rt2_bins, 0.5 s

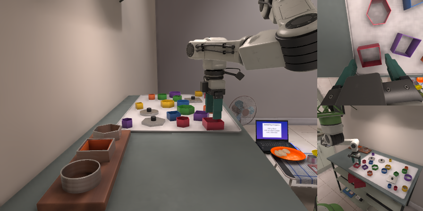R 530 77 61, 0 0 -100, 37 -93 0, 75. Base. Camera 487 877 289, 29 -93 -25, -96 -29 -3

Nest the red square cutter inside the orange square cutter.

0 128 128 119 128 128 128 51 128 128 128
